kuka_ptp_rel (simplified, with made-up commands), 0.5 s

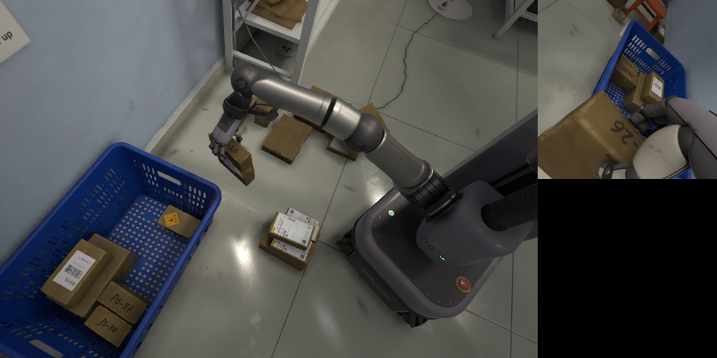R joints 143 38 -51 37 36 -83 -66, 428 -569 451, -15 2 -99, 98 12 -15, 38, tips 13 13 105, 17 64 105, 3 64 106, -11 65 102. Torso joints 70. Base. Camera 662 -220 1104, -35 -29 -89, -77 63 10

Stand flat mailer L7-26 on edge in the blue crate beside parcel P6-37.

PTP_REL {A1 -0.02, A2 0.08, A3 0.02, A4 -0.06, A5 0.01, A6 -0.03, A7 -0.01}
GRIP(23.7)
SET_base({forward 112.5, left 75.4, turn_left 0.09})
